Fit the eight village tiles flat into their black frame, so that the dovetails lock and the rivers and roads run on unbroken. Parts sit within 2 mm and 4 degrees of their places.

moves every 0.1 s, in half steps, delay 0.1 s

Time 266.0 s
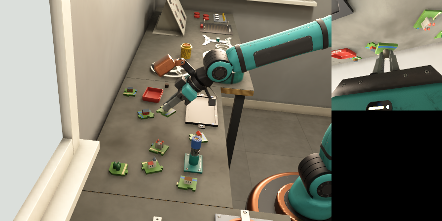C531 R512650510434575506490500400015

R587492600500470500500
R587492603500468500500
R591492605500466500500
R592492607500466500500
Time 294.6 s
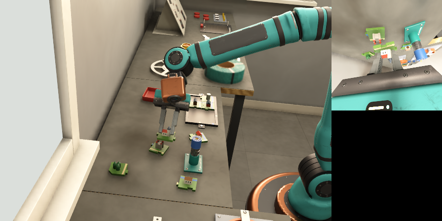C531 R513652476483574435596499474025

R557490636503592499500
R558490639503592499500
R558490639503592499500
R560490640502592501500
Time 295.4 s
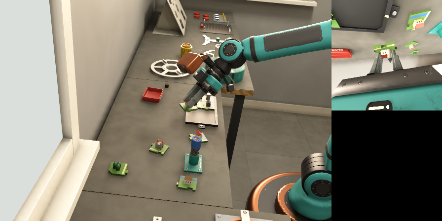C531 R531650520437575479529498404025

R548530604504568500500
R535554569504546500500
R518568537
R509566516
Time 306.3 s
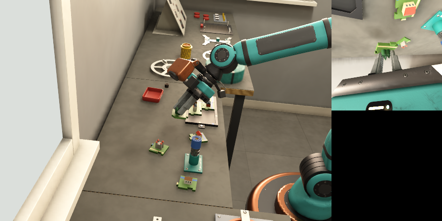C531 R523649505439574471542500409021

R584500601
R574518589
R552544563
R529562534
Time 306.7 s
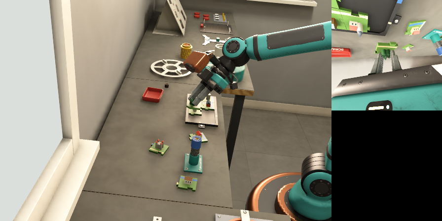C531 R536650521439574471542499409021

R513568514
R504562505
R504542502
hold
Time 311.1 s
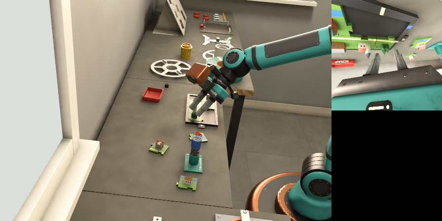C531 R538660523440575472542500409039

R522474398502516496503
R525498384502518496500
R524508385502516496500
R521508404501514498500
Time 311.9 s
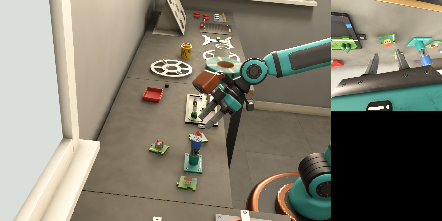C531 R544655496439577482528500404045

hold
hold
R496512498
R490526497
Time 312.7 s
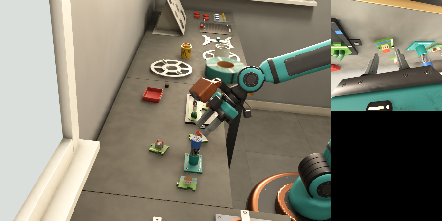C531 R541662494439577482528500404045

R491524495
hold
hold
R500500500500500500490
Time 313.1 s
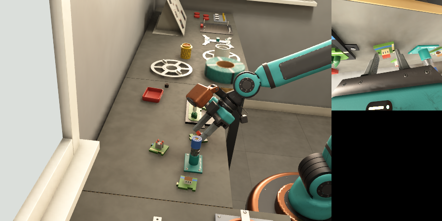C531 R539666493439577482528500404045

hold
hold
hold
R503498499500500500465
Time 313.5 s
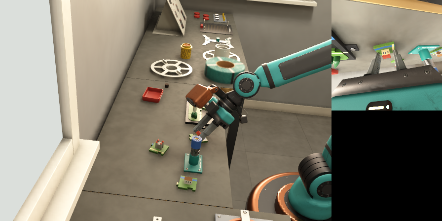C531 R539666493439577482528500404035

hold
hold
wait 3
R501472503
R504448509500502500500
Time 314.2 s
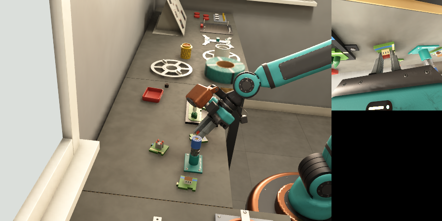C531 R539666493439577482528500404019

R514430542500510500500
R524428577500520500500
R533440610500528500500
R539454629500534500500
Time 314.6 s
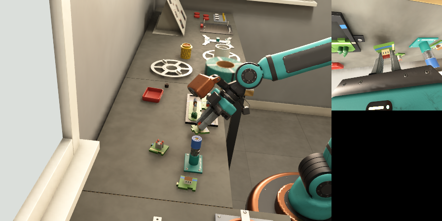C531 R541658498439577484524499403019

R542462639502536501500
R543468642503536499500
R544482636503536499500
R540500622503532499500
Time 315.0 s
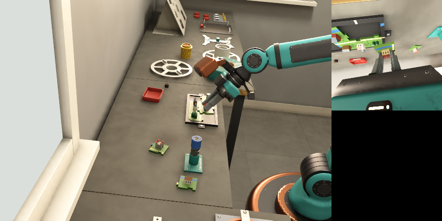C531 R547651519437577495506499400019

R529532589503524499500
R517556553
R508568523
R505564507
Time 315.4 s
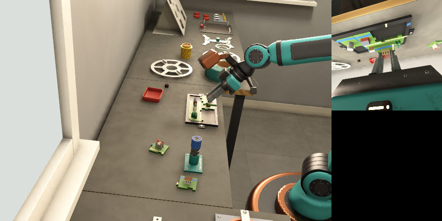C531 R552654535437577505492500400019

R504542502
R503522499
hold
hold
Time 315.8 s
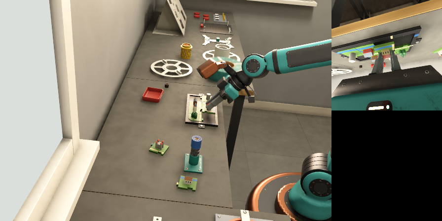C531 R552662536437578506491500400019

hold
R502500501499500502500
R500502500
R500504500
R501506498
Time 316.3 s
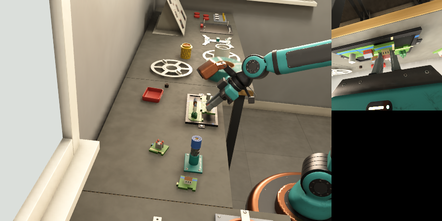C531 R552663536437577505491500400019

R503506499
R503508499
R503508499
R503508499
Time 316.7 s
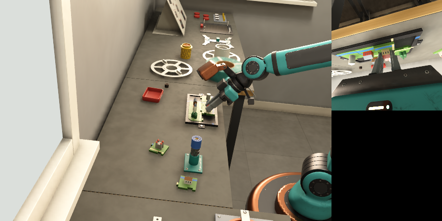C531 R552664536437577505491500400019

R503506499
hold
hold
R500500500500502500515
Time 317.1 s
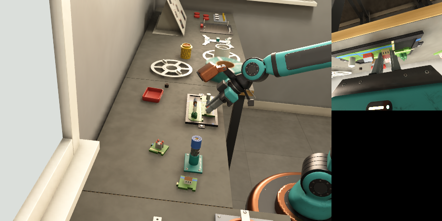C531 R552665536437577505491500400019

hold
hold
hold
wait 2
R503472499
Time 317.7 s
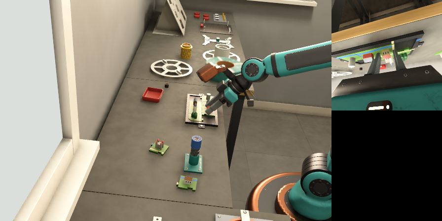C531 R552666536437577506490500400034

R503446499
R503412499
R501390494
R497380480
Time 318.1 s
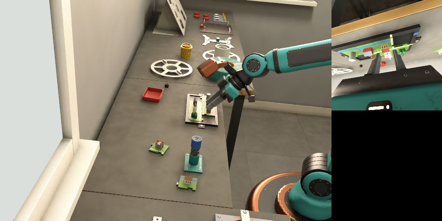C531 R552659536437577506490500400034

R493382459
R488402427500502500500
R481428401499502502503
R477460380499504502500
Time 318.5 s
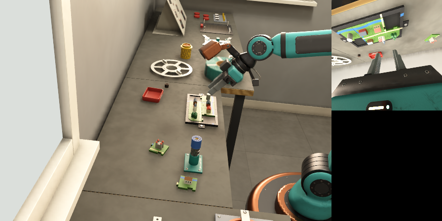C531 R551641531437577506490500401034

R474482372
R474496365501504503500
R473500362
R472502359499504502500
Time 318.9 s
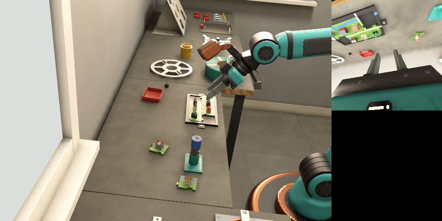C531 R547636512437577508488500401037

R472502359499504502503
R473504358
R473504358499502502500
R473504358499502502500
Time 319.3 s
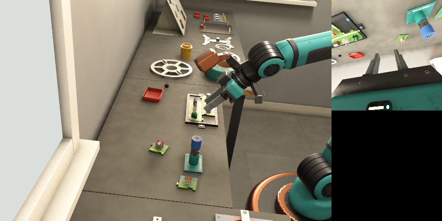C531 R542636489436577510485500401040

R473504358
R473506358500504500500
R473510358500504500503
R474518360
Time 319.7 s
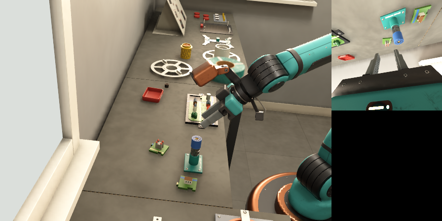C531 R538637467436576511483500401040

R476532366497502501500
R478556383498502499500
R481578401
R489584432500502500500
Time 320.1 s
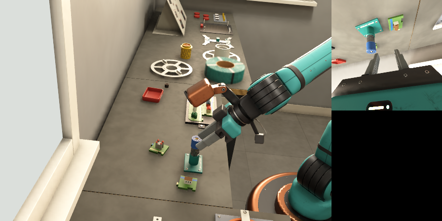C531 R534642445436576512481500402043

R496576461
R500550484
R502526496
hold
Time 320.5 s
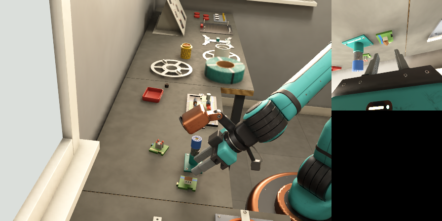C531 R532654437436576513480501402043

hold
hold
R502498501
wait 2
R503498504
hold
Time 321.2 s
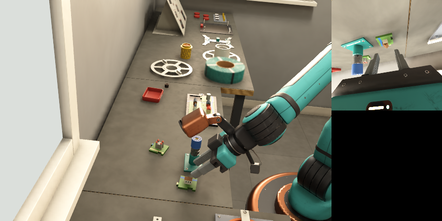C531 R532656436437576513480500402043

hold
hold
hold
R496510503
R489524503
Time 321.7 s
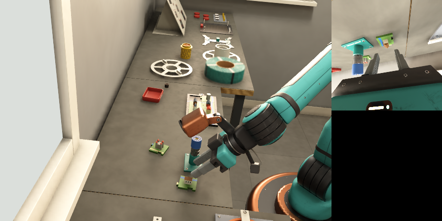C531 R532656437437576513480500402043

R484540505
R482546504
R484542505
R486536504
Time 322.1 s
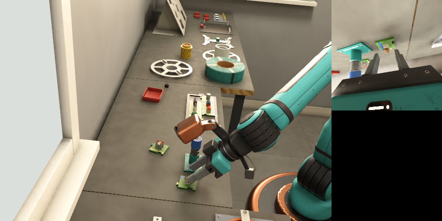C531 R529662437437576513480500402043

R490522501
hold
hold
R502498501500500500488
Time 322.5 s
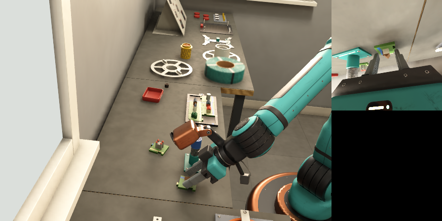C531 R527666437437576513480500402043

hold
hold
hold
R502496501499500502469
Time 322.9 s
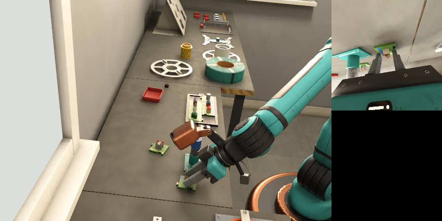C531 R527666437437576513480500402031

hold
hold
hold
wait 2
R502474501
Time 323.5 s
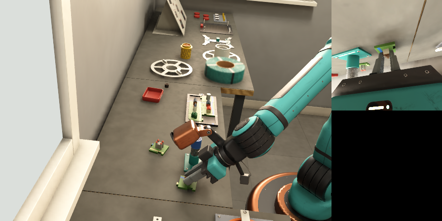C531 R527666437436576513480500402017

R504448502
R503412504
R505390512500504500500
R508382532500514500500
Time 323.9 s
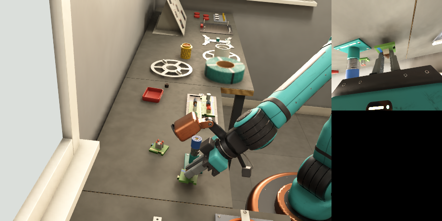C531 R527658438436576513480500402017

R515388556500526500500
R524408589500540500500
R531432613500552500500
R539456633502562501500
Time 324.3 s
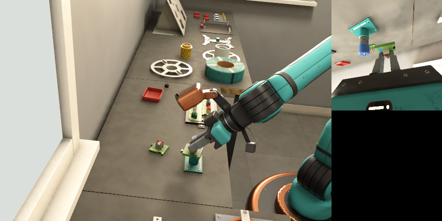C531 R529641447439576522466499406017

R541474641503568499500
R543484647503570499500
R544488648503570499500
R545488646503570499500
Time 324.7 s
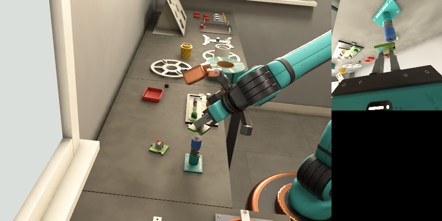C531 R535637469451577541435499424017

R545488646503570499500
R546488644503570499500
R546488644503570499500
R547488642503570499500
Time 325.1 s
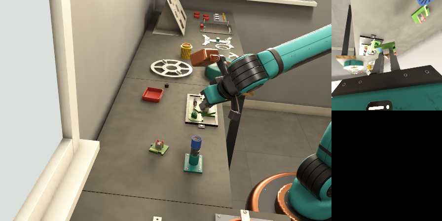C531 R542635492470577557411500454017

R548492641503568499500
R545508630503564499500
R541526616503558499500
R534550592503548499500
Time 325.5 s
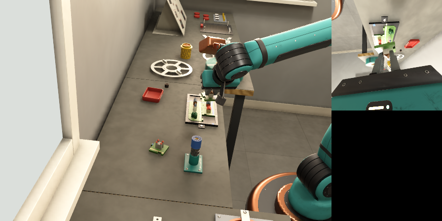C531 R549635514493577564401500489017

R524570568501536498500
R516582541
R508584523500512500500
R506584510
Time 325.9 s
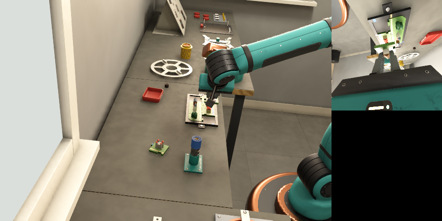C531 R553646525506576564400501508017

R503580504
R503572499
R503562499
R503540499
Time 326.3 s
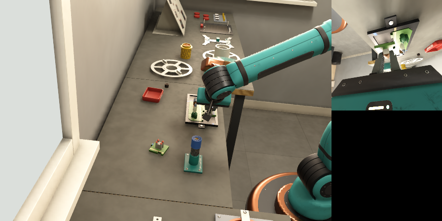C531 R553659525507576564400501510017

hold
hold
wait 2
R500500500
R500502500
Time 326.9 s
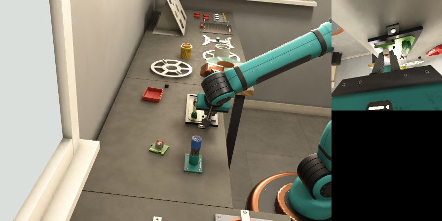C531 R553663525506576564400500510017

R500504500
R503506499
R503506499
R503508499
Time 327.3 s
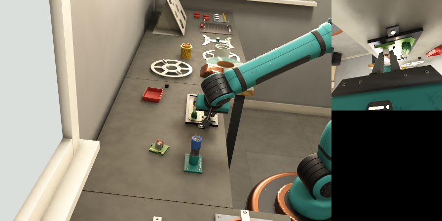C531 R553664525506576564400500509017

R502508501
R502512501
hold
hold
